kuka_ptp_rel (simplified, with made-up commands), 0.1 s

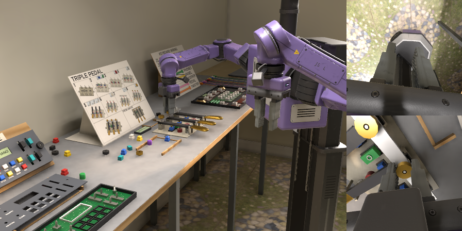R joints 136 87 38 122 58 101 154, 404 -374 67, 0 0 -100, 48 -88 0, 23. L joints 100 103 113 123 2 -164 -44, 308 441 265, 0 0 -100, 61 -79 0, 27. Torso joints 687. Base. Camera 736 1379 597, -19 -94 -30, -98 20 0

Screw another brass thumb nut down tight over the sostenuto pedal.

R: PTP_REL {A1 0.17, A2 -0.02, A3 -0.18, A4 0.00, A5 0.02, A6 0.00, A7 -5.97}
R: GRIP(33.3)
